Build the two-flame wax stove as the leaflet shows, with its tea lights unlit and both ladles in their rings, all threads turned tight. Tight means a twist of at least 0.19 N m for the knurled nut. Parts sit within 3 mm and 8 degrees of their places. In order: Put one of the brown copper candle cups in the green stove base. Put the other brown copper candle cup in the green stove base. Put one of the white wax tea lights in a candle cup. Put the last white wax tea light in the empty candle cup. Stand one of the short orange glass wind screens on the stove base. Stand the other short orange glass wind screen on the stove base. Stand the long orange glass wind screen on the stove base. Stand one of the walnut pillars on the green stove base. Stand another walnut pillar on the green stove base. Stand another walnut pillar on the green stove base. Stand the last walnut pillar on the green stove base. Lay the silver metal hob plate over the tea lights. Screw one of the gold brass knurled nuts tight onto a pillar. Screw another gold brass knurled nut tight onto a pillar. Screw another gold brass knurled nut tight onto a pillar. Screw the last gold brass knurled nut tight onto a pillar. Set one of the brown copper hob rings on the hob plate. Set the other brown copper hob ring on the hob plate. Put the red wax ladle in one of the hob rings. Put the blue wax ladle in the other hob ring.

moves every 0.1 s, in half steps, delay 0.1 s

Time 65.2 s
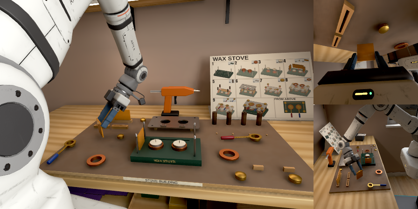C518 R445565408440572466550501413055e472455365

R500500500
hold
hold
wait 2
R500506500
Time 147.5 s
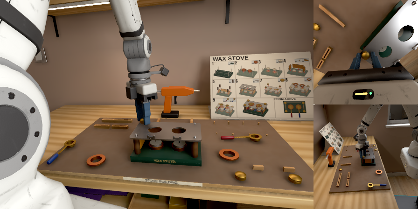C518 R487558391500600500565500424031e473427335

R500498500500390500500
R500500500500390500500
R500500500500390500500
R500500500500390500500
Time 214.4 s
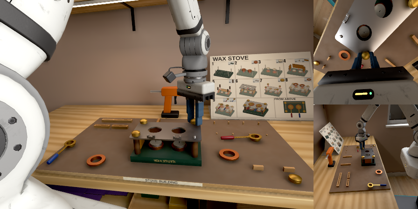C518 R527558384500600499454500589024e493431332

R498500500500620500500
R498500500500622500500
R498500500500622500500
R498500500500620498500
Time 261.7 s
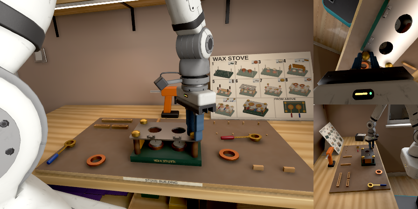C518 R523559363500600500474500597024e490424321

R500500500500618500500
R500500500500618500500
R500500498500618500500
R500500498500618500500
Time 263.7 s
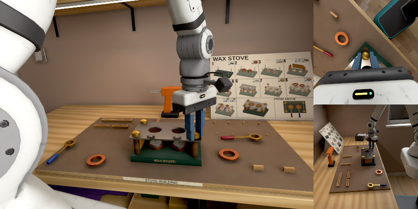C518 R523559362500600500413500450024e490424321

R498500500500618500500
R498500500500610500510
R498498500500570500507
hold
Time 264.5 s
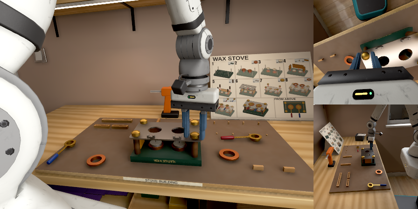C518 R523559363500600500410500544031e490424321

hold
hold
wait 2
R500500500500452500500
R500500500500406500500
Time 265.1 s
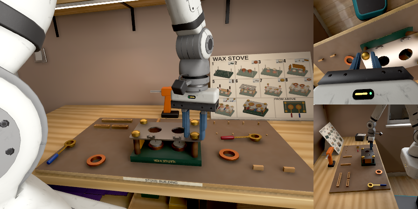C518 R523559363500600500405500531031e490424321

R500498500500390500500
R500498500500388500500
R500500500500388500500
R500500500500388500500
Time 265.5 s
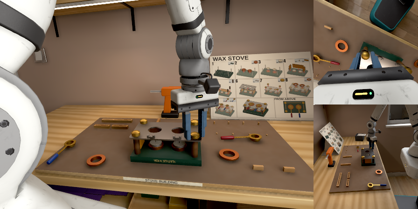C518 R523559363500600500413500450031e490424321

R500500500500388500500
R500500500500388500500
R500500498500390500500
R500500498498390500500
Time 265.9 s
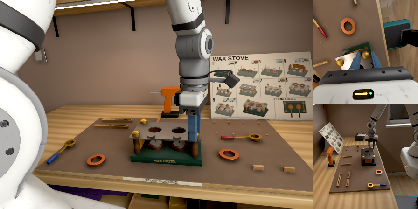C518 R523559363500600500469500405031e490424321

R500498500498388500500
R500500502500388500500
R500500500500388500500
R500500498500388500500
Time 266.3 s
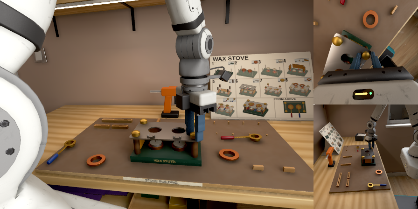C518 R523559363500600500550500414031e490424321

R500500500500388500500
R500500500498388500500
R500498500498388500500
R500498500500396500469
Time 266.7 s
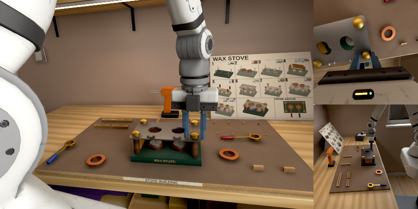C518 R523559362500600500598500481031e490424321

R500500500500436500500
R500500500500478500500
R500500500500496500500
hold
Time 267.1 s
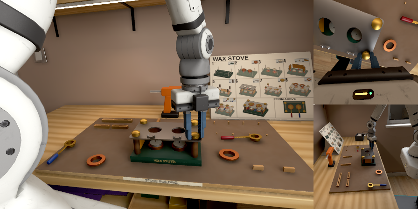C518 R523559363500600500598500520025e490424321

hold
R498500500500508500500
R498500500500544500500
R498500500500582500500
R498500500500600500500
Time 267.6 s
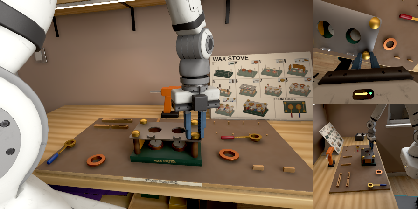C518 R523559363500600500600500506024e490424321

R498500500500604500500
R498500500500606500500
R500500500500606500500
R500500500500604500500
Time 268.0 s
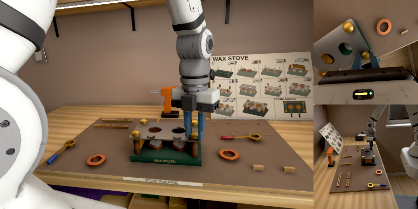C518 R523559363500600500570500428024e490424321

R500500500500604500500
R500500500500604500500
R500500500500604500500
R500500500500604500500
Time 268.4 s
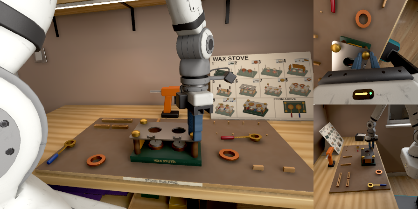C518 R523559363499600500509500400024e490424321

R500500500500604500500
R500500500500604500500
R500500500500600498500
R500500500500590498500
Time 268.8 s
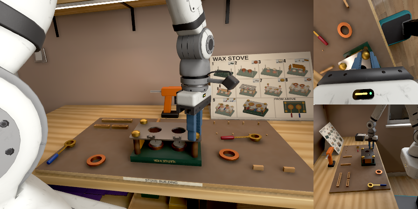C518 R523559363499600500436500423025e490424321

R500500500500576500500
R500500498500564500500
R500500498500552500500
R498500500500532500500
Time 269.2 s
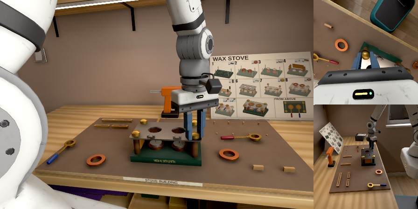C518 R523559363500600500403500475025e490424321

hold
hold
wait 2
R498500500500502500510
hold
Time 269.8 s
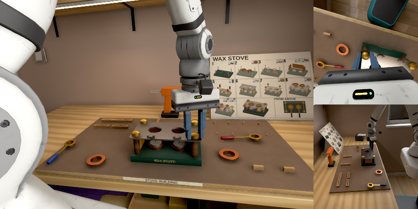C518 R523559363500600500401500484024e490424321

hold
hold
hold
hold
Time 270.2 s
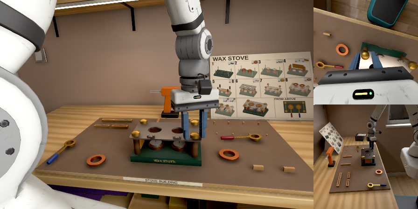C518 R523559363500600500401500485034e490424321

R500488498
R500468498
R482452501500488500534
R450446503500470500500
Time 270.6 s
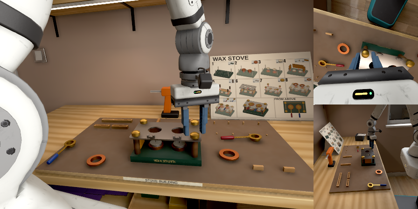C518 R522555362500600500401500484034e488423319

R422456505500456500500
R402478507500446502500
R396494509500440502500
R394500511500440500500
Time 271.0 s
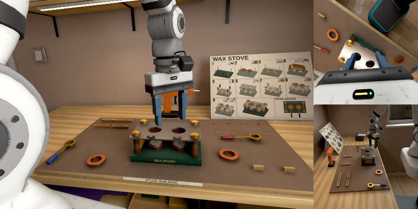C518 R502547364500600500416500446068e475417311

R392500509500440500500
R392502507500438502500
R392508509500438502500
R393516511500440502500
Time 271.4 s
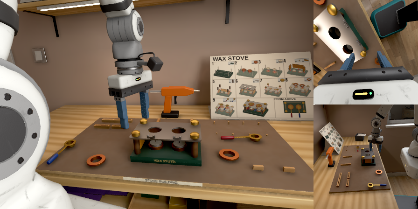C518 R479548366500600500449500414068e466415310

R396528509500442502500
R402542509500444502500
R416560508500452502500
R436580506500464502500
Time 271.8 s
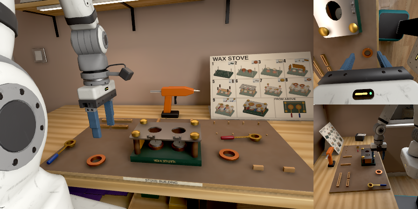C518 R460555367500600500484500401068e461417315

R458582503500476502500
R480566501
R492540501500496502500
R498516500
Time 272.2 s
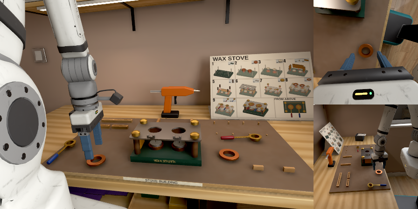C518 R452570368500600500498500400068e456424332

hold
hold
hold
hold
R500512498
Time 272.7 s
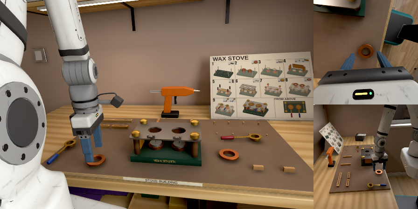C518 R452571368499600500499500400068e456426334

R500522498
R500526500
R502524500500500500460
R502514500500500500460
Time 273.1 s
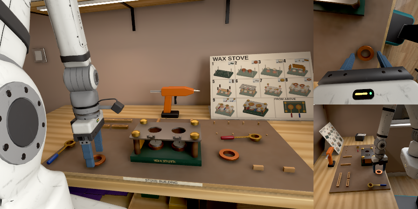C518 R452576368499600500499500400068e455429339

R500506500500500500460
R500502500500500500460
R500500498500500500460
R500500498500500500490
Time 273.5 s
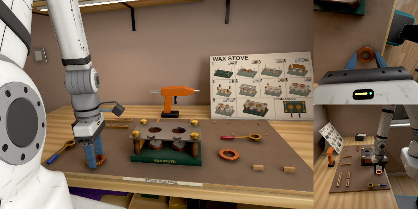C518 R452577368499600500499500400053e455429340

R500500500500500500490
R500500500500500500490
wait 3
R500482500
R500460500
R504432500500498500500
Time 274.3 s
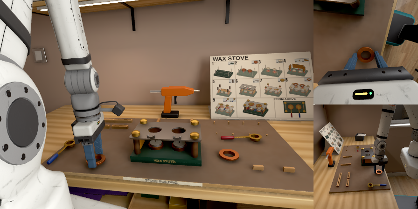C518 R452574368499600500499500400053e456427336

R510412501500492498500
R520404505500482498500
R535412508500468500500
R557442514500448500500
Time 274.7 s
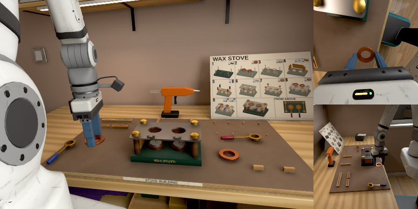C518 R455556368500600500509500400053e459417317

R578472521498432500500
R586492522498424498500
R586498522500422498500
R586500520500420498500
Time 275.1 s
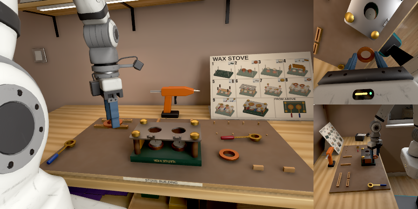C518 R472550373499600499557500418053e465418317

R586502520500420500500
R586508522500422500500
R580516521502428498500
R553526513502450498500
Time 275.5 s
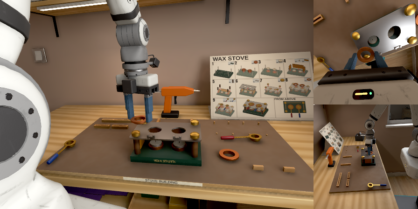C518 R488550377499600499590501457053e472420321

R526530506500474498500
R510520503500488498500
R502508500500496500500
hold
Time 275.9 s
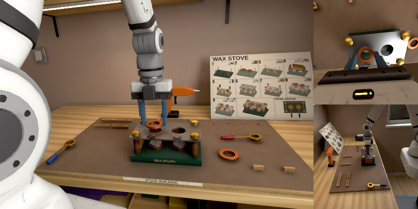C518 R496556379500600500598500482053e476423326

hold
hold
hold
R500500500
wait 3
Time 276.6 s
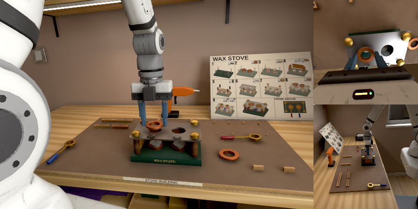C518 R496556379500600500598500481053e476423326

R500504500
R500510502
R500510502
R500508500
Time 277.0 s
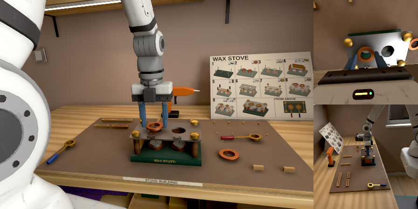C518 R496558379500600500598500481053e477424328

R498506498
R498506500
R500506500
R500506500
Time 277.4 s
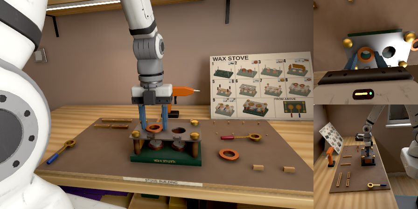C518 R496559379500600500598500481053e477424329

hold
hold
R500502500500500500510
R500502500500500500507
hold
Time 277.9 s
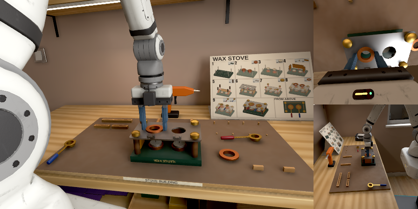C518 R496560379500600500598500481059e477425329

hold
R500496500
R502482500
R510466497500500500508
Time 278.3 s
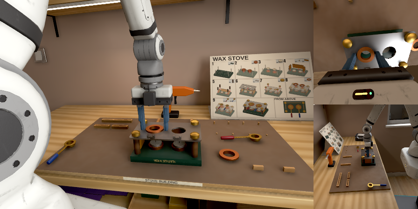C518 R496559379500600500598500481060e477424329

R537466489
R571476483
R591488480
R597496478
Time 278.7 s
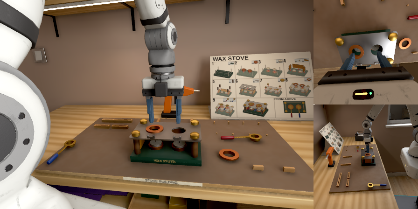C518 R509553376499600500598501481068e482423323

R597500476
R599500477
R599500477
R597502478
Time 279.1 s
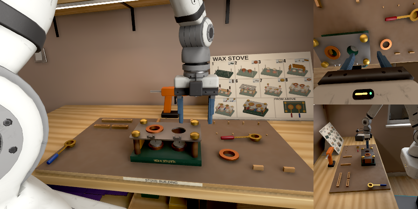C518 R531553371499600500598501481068e492425322

R591512478
R581526481
R553556488
R522578495
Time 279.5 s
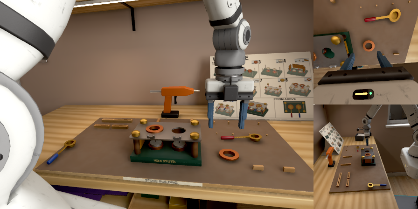C518 R547559367499600500598501481068e503431324

R504572500
R500550500
R500524498
hold
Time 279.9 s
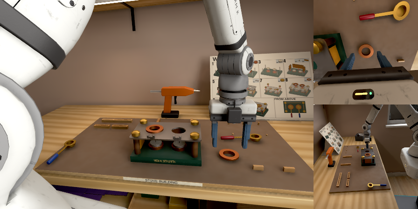C518 R548571367499600500598501481068e508437329

R500500500
hold
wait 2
R500510500
R500522500
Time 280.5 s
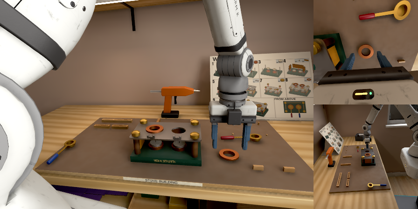C518 R548571367500600500598500481068e509438330

R502528500
R502524500500500500460
R500514500500500500460
R500506500500500500460
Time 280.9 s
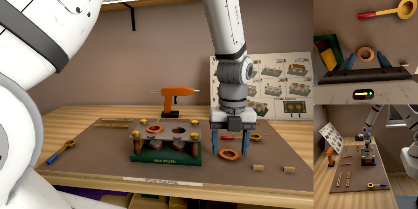C518 R548577367499600500598500481065e511441332

R500502500500500500460
R500500500500500500460
R500500500500500500490
R500500500500500500490
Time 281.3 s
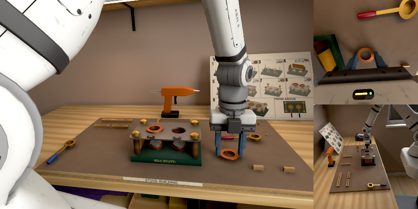C518 R548577367500600500598500481049e511441332

R500500500500500500490
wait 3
R498478500
R496454500
R490424501
R480406503
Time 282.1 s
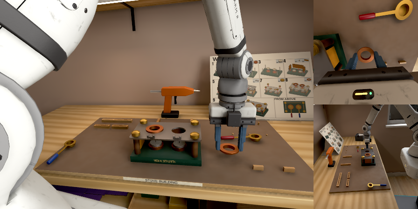C518 R547568368500600500598500481049e507435328

R458406509
R437420514
R417448522
R403476524
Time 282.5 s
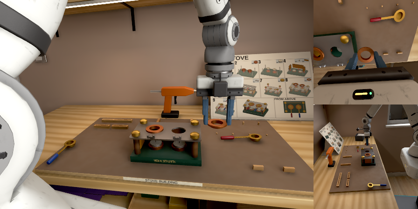C518 R535551371500600500598500481049e493425322

R397496525
R403510522
R433524516
R467534510
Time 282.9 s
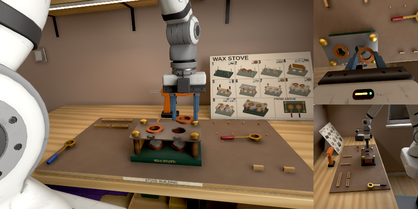C518 R516552375500600500598500481049e485423322

R488526503
hold
hold
hold
